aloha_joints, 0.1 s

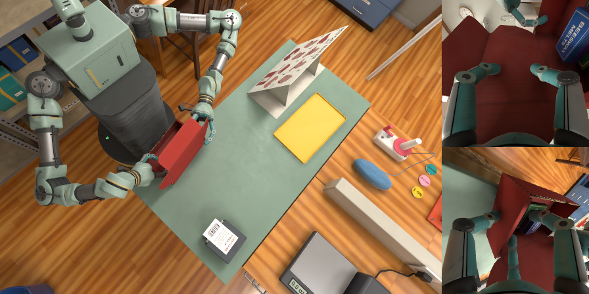R joints 64 42 -47 104 -117 107 111, 490 -133 919, 0 59 -81, -1 81 59, 55, tips 0 -38 147, 31 17 147, -31 11 146. L joints 91 52 -107 121 -45 -18 168, 536 42 1005, 52 -85 -6, -46 -22 -86, 60, tips 0 38 147, 33 -19 147, -33 -19 147. Torso joints 272. Base. Camera 751 -182 1919, -13 28 -95, 73 68 10
[1.592, 0.904, -1.865, 2.114, -0.781, -0.314, 2.929, 0.42, 0.000, 0.038, 0.147, 0.033, -0.019, 0.147, -0.033, -0.019, 0.147, 1.121, 0.737, -0.821, 1.812, -2.038, 1.875, 1.939, 0.38, 0.000, -0.038, 0.147, 0.031, 0.017, 0.147, -0.031, 0.011, 0.146, 0.272, 0.000, 0.000, 0.000]

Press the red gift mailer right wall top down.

[1.617, 0.871, -1.903, 2.110, -0.668, -0.383, 2.872, 0.42, 0.000, 0.038, 0.147, 0.032, -0.019, 0.147, -0.033, -0.019, 0.147, 1.122, 0.736, -0.822, 1.813, -2.036, 1.876, 1.940, 0.39, 0.000, -0.036, 0.147, 0.031, 0.018, 0.147, -0.031, 0.017, 0.146, 0.271, 0.000, 0.000, 0.000]
